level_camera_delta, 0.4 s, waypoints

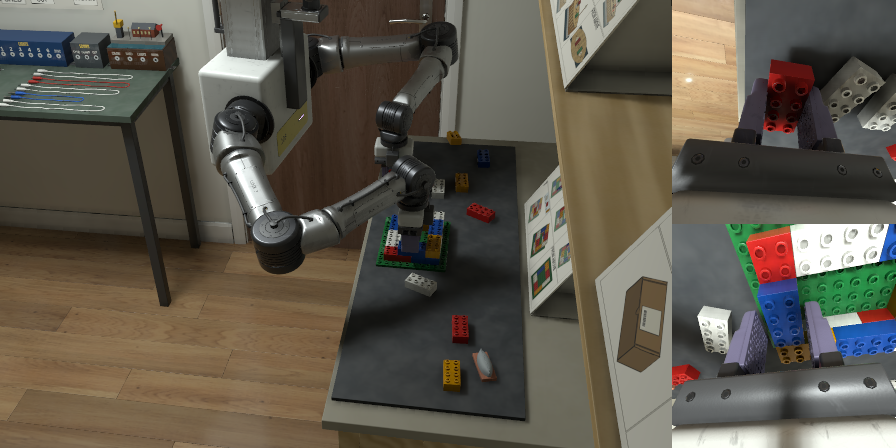R 137 1051 1407, 0 100 0, 18 0 98, 38. L 117 1071 1716, 0 100 0, 99 0 -16, 30. Base. Camera 1119, -2 58 82, 100 3 0

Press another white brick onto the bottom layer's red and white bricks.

R505485475500468500539 L500460470500535500491 B499500500
